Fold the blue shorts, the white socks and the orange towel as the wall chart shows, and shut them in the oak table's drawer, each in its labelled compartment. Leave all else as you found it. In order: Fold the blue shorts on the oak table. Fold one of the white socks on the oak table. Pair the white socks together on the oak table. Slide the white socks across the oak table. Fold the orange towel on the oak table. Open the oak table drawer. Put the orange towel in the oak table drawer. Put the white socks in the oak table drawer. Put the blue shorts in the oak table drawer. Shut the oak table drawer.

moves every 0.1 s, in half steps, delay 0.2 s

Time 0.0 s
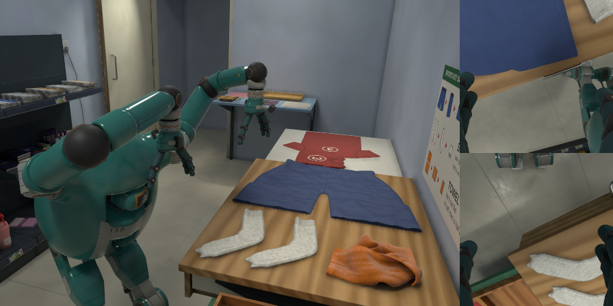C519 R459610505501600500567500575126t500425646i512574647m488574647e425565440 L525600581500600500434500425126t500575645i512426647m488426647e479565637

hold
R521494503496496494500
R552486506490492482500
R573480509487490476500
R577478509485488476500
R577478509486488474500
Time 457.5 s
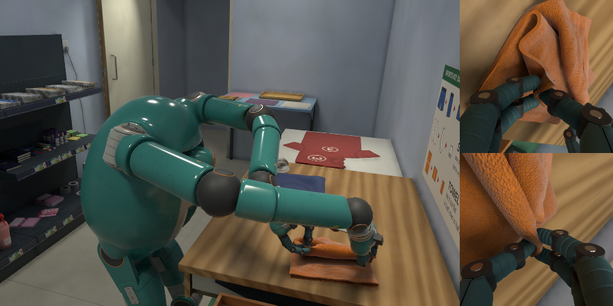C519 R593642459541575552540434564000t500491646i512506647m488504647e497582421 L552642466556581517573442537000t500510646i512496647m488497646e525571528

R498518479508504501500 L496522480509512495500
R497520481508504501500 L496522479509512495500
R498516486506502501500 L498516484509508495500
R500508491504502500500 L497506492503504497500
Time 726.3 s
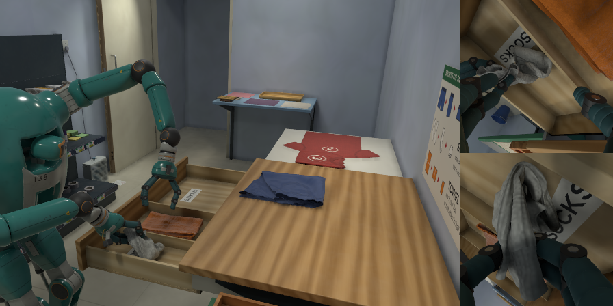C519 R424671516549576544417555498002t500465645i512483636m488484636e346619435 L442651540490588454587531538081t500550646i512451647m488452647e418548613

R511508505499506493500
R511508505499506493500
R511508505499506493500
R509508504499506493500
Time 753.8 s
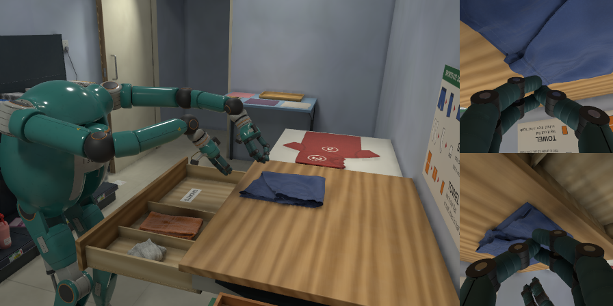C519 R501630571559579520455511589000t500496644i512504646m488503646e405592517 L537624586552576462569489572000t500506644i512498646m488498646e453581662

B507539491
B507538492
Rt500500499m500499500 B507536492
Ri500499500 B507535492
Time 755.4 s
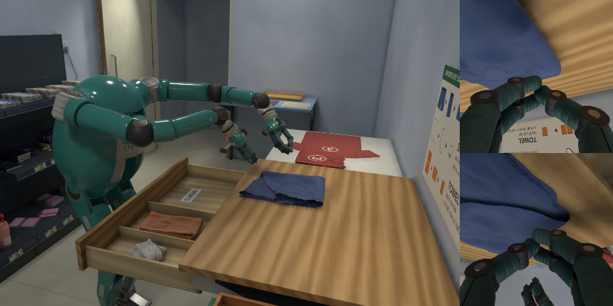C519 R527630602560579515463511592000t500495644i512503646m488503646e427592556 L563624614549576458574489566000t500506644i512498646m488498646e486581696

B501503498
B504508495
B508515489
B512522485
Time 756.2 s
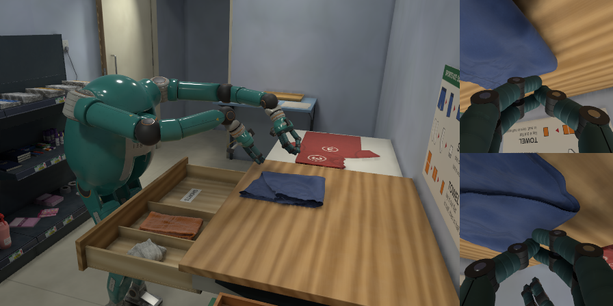C519 R533630602561579513466511594000t500495644i512503646m488503646e432592560 L570624613547576456577489563000t500506644i512498646m488498646e497581699

hold
hold
hold
hold
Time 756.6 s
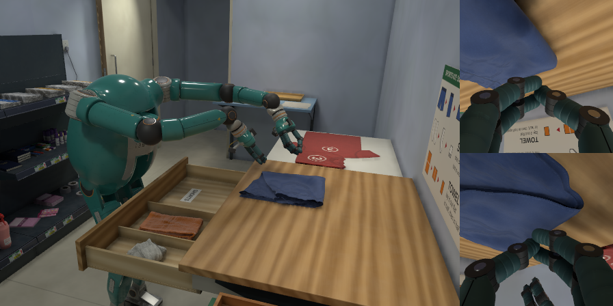C519 R535630601561578512468511594000t500495644i512503646m488503646e433592561 L572623612546576455578489562000t500506644i512498646m488498646e500581699

hold
hold
R507510503 L501514487
R517522506 L507532475500502500500
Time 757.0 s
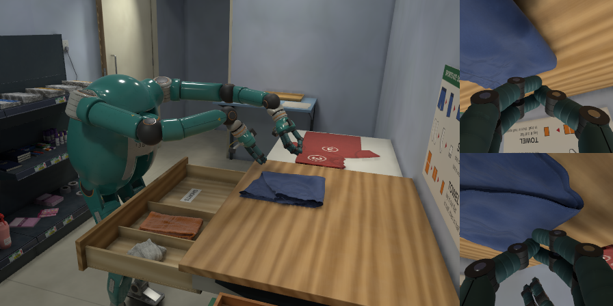C519 R535630602561579512468511594000t500495644i512503646m488503646e433592561 L572624612546576455578489562000t500506644i512498646m488498646e500581699

R521528507 L508542468
R522526505 L510536469
R521524507 L507534470500502500500
R521526507 L507536470
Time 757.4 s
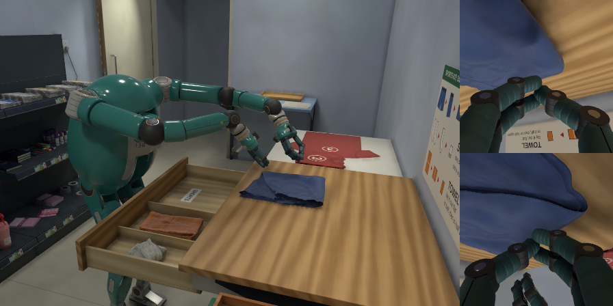C519 R538634603560579512467511594000t500495644i512503646m488503646e434593565 L573630607546577455578489561000t500506644i512498646m488498646e500584693

R521526507 L507536470
R519526506 L508536468501502498500
R519524506 L508536468
R519524506 L507534470
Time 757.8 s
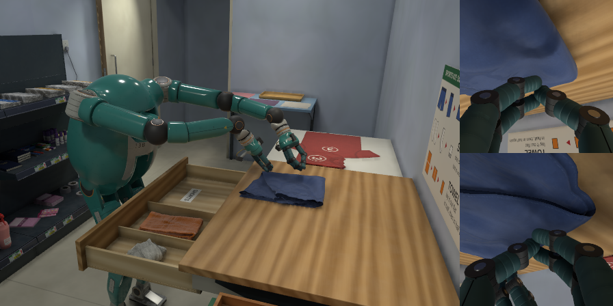C519 R543640604560579512467511594000t500495644i512503646m488503646e437595571 L574638600545577454579489560000t500506644i512498646m488498646e498588684

R514520504 L506526483
R504516502t500502499 L502518495
R500514500 L500514500
R500514500 L500516500
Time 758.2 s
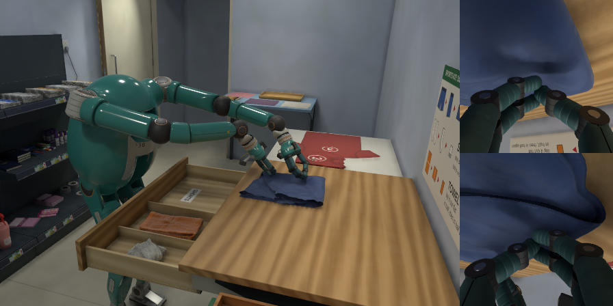C519 R546645605560579512467511594000t500495644i512503646m488503646e439596578 L576645596545577454580489559000t500506644i512498646m488498646e494591672

R500516500m500496499 L502516501
R500514500t500510495i500492496m500490496 L500514500
R500508500t500518490i500486492m500483492 L500508500i500502500m500503500
Rt500522487i500483491m500481490 Lt500491495i500509496m500509496
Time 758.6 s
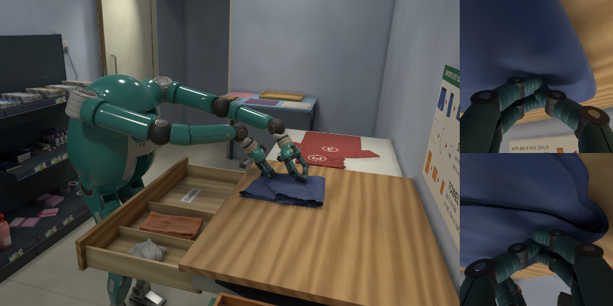C519 R546648606561579512467511594000t500495644i512503646m488503646e438597579 L576648596545577454580489560000t500506644i512498646m488498646e493593671

Ri500484491m500482490 Lt500483490i500515492m500516492
Lt500479487i500518490m500518490
Lt500480488
hold
L499498497
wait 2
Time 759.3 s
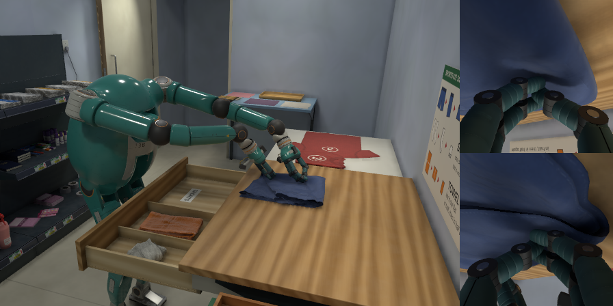C519 R546648606561579512467511594000t500499643i512501645m488500646e438598579 L576648596545577454580489559000t500503643i512501645m488501645e493593670

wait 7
R500504500 L500502500
R500506500 L499504502
R497506503 L499504508
R494504504 L496500518
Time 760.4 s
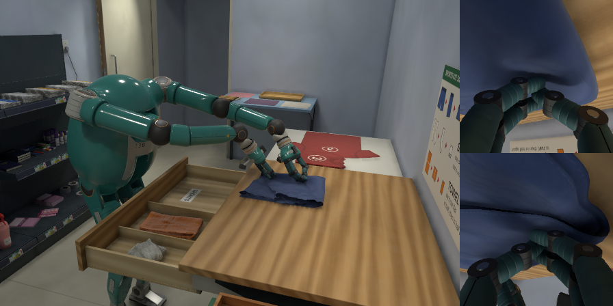C519 R546649605561579512467511594000t500499643i512501645m488500646e438598579 L575648595545577454580489559000t500503643i512501645m488501645e492593670

R489502506500502500500 L496500524
R488502508 L493502530
R485502509 L489502530501498503500
R485500509500502500500 L487500534
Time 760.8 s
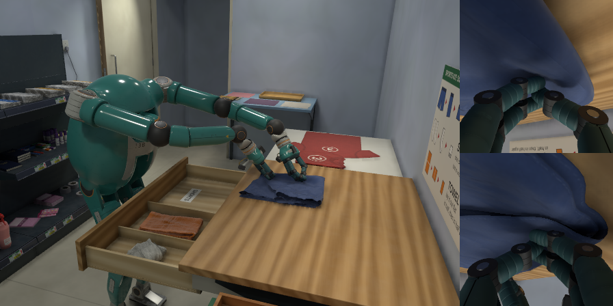C519 R545649606561579512468511594000t500499643i512501645m488500646e438599578 L575649598545576454579488560000t500503643i512501645m488501645e495594677

R483502508 L485502533e513492554
R483502508501502503500 L485500533500498500500
R484500506 L483500532
R483500503500502500500 L483502532501498503500
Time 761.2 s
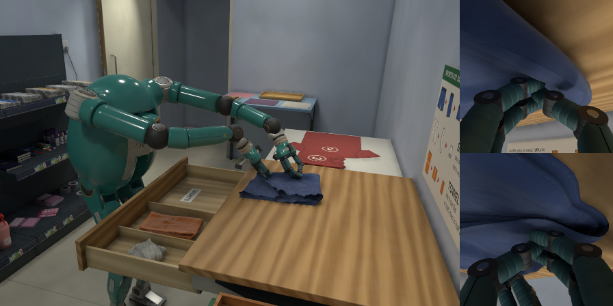C519 R542649608561578511469511595000t500499643i512501645m488500646e436600574 L572649605545577455579489560000t500503643i512501645m488501645e498594689

R482502505 L482502531501498503500
R483502503500502500500 L481498529
R486502502 L482500525502498501500
R490502502 L487500518
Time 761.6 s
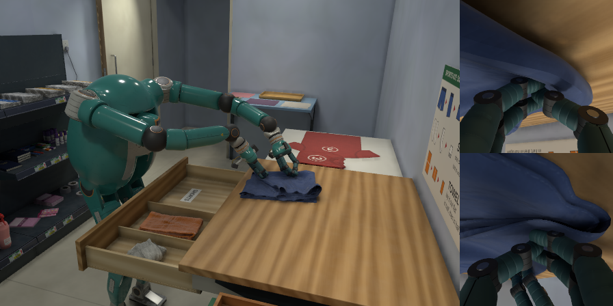C519 R538649609561578510470511595000t500499643i512501645m488500646e435601571 L569649612546577456578489562000t500503643i512501645m488501645e499593698

R495500502 L493500510
hold
hold
hold
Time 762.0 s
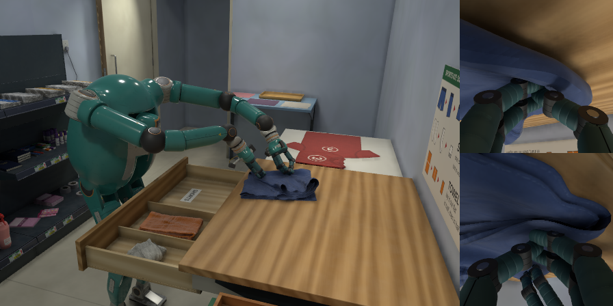C519 R536649609561579510471511595000t500499643i512501645m488500646e434602569 L566649616546578457577489562000t500503643i512501645m488501645e499592704

hold
hold
hold
hold
hold
R500502500
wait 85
R500500500
R500498500 L501498498
R503498499 L502498496
R504500500 L505498494
R504500500 L508500493
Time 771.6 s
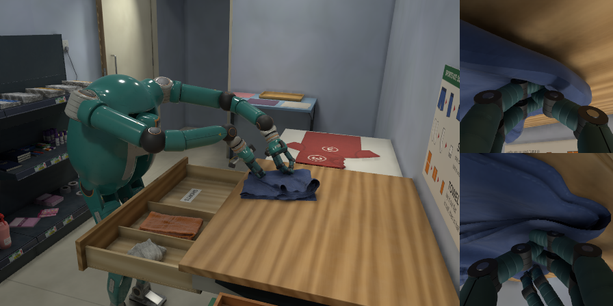C519 R536649609561579510471511595000t500499643i512501645m488500646e434602569 L566649616546578457577489562000t500503643i512501645m488501645e499592704

R507500499 L509500491
R507500499 L507500490
R507500499 L508500488498502499500
R507500499 L509500489
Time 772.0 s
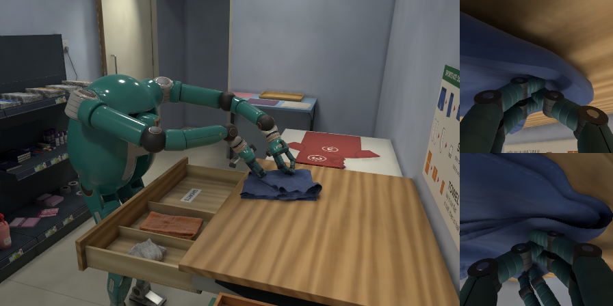C519 R536649609561579510471511595000t500499643i512501645m488500646e434602570 L567648615546578457577489562000t500503643i512501645m488501645e499592702

R507500499 L509500489
R507502499500498500500 L507500490
R505502498 L507500490
R505500498 L506500492
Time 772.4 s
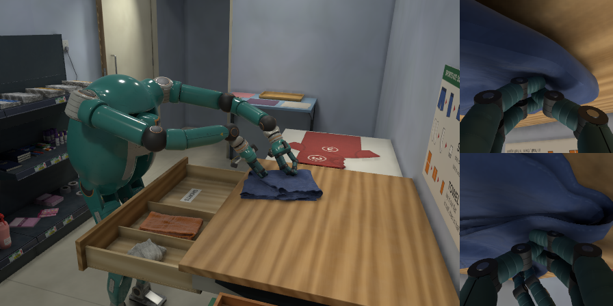C519 R538649609561579510471511595000t500499643i512501645m488500646e435601571 L569648612545577456578489562000t500503643i512501645m488501645e499592698

R505500498 L506500492
hold
hold
L500500500
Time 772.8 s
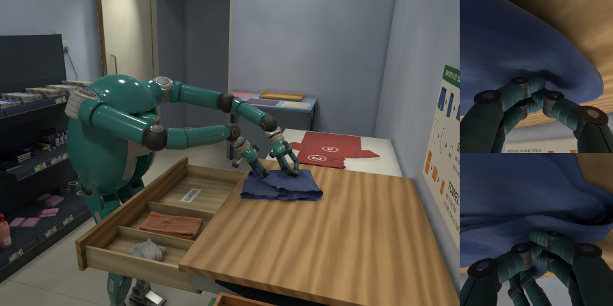C519 R539649609561579510470511595000t500499643i512501645m488500646e435601572 L570648610545578456578489562000t500503643i512501645m488501645e499593696

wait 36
R499502497 L498500495
R498502495 L497500492
R497500492 L497500492
R498500490 L497500492
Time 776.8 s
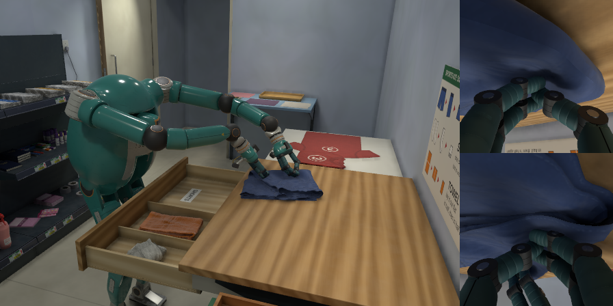C519 R539649609561579510470511595000t500499643i512501645m488500646e435601572 L570648610545577456578489562000t500503643i512501645m488501645e499593695

R495502491 L495500491
R495502491 L495500491
R497500492 L495500491
R497500492 L497500492
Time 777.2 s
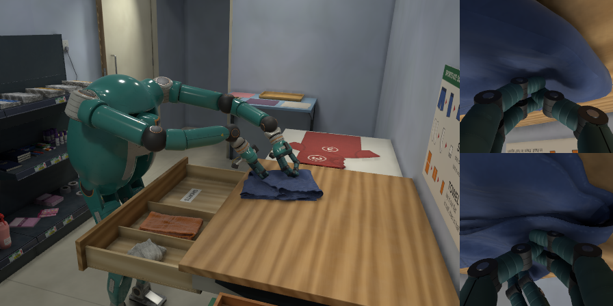C519 R538649607561579510470511595000t500499643i512501645m488500646e435601570 L569648608545577456578489562000t500503643i512501645m488501645e499593694

R497500492 L497502492
R497500492 L497502492
hold
hold
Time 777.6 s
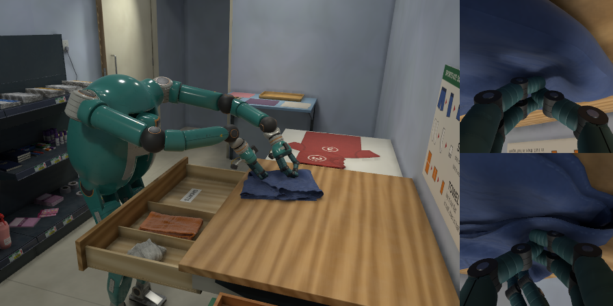C519 R538649605561579510470511595000t500499643i512501645m488500646e434601569 L568648606545577456578489562000t500503643i512501645m488501645e498593692

hold
hold
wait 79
R496484498 L499482502
R494468499 L501466503
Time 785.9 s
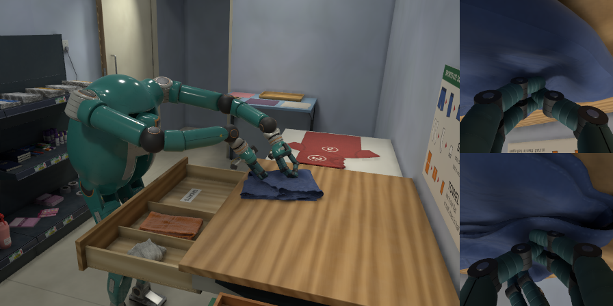C519 R537649605561579510470511595000t500499643i512501645m488500646e434601568 L568648605545577456578489562000t500503643i512501645m488501645e498593692

R494458499e500474485 L501456503
R494462499 L499462502
R496476498 L501476503
Lt500485491i500511493m500511493
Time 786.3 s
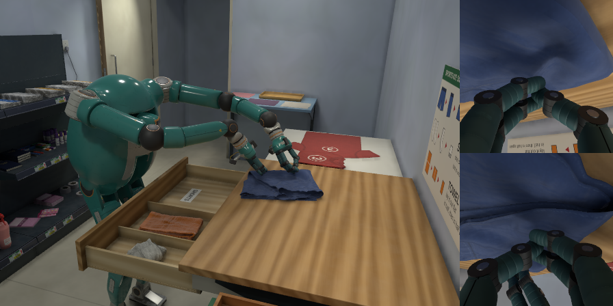C519 R536642604561579510470511595000t500499643i512501645m488500646e434598566 L568641606546577456578489562000t500503643i512501645m488501645e499590693

Rt500510495i500492496m500492495 Lt500491495i500506496m500506496
Rt500505497i500496498m500496497 L500500500t500497498i500502498m500501498
Rt500501499i500499500m500499499 Lt500503501i500497501m500497501
Rt500497501i500502501m500501500 Lt500503501
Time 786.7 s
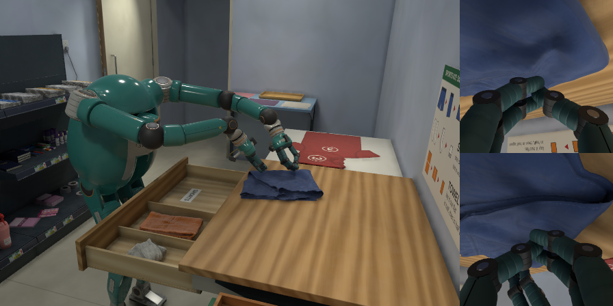C519 R536640604561579510470511595000t500498643i512501645m488501646e434597565 L568640606545578456578489562000t500504643i512500645m488500645e499589694

Rt500498500 Li500498501m500498501
R498500499502502501500t500498500i500502500m500501500 Lt500502500
R496498498508512501500t500491501i500509501m500508501 L502498501t500509501i500491501m500491501
R495494498515524505500t500478502i500517501m500517501 L502496501t500522502i500479502m500479502
R495492498520528505500t500472502i500528501m500529501 L504494502t500527502i500476501m500476501
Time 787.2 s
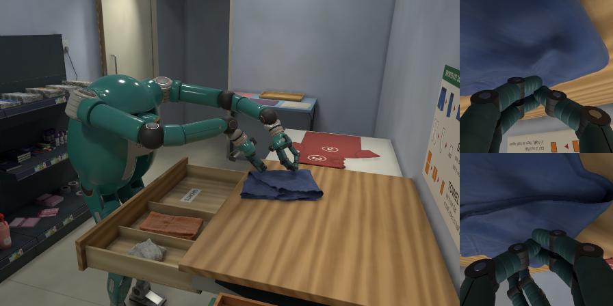C519 R536640604561579510471510595000t500496643i512503646m488503646e434597565 L568639606545577456578489562000t500506643i512498646m488498646e499589694

R494492499520530505500t500476500m500526500 L504494502t500521501i500475500m500475500
R493496497518530504500t500487500i500516500 L504494500
R493494497518530504500m500507499 L503494499m500491499
R493492497520528505500 L502494501
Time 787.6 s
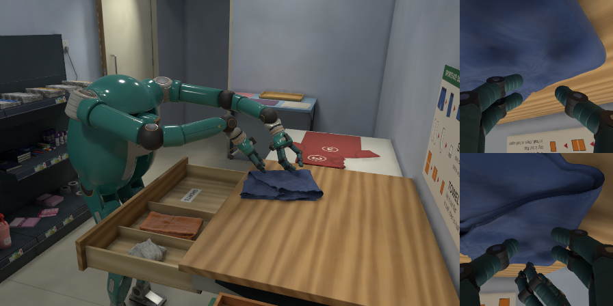C519 R534639604560579509490497599042t500469646i512528647m488528647e433598564 L569639606545578456578489562041t500532646i512474647m488474647e499588694

R493492497520528505500 L504494502t500499500i500500499m500500499
R493494497519530506500i500500499 L504494502t500499500
R495496498519530506500 L502494501
R494494499520530505500 L504494502
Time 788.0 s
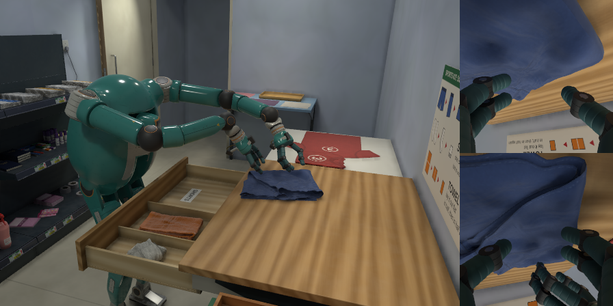C519 R533637603559580507511483598054t500464646i512535647m488535647e433599564 L570637606545577456578489562054t500536646i512465647m488465646e499588693

R492494499518528504500 L504494502
R492492499518528504500 L503494499m500500501
R495492498520530505500 L503494499
R495494498520530505500 L504496502
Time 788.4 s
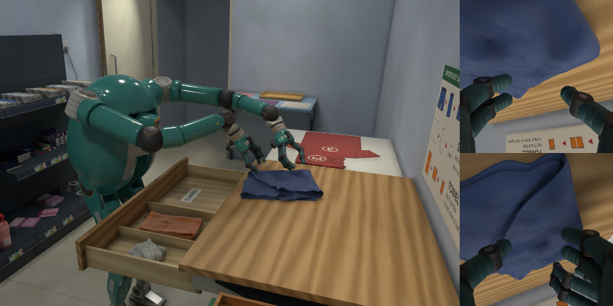C519 R531636602558581506533470590054t500464646i512534646m488535647e433600564 L570636607545577456578489562052t500535646i512466646m488466646e499587693

R493494497519530506500 L504496502
R493494497519528506500 L504494502
R493494497518528504500 L502494501
R493494497518530504500 L504494502
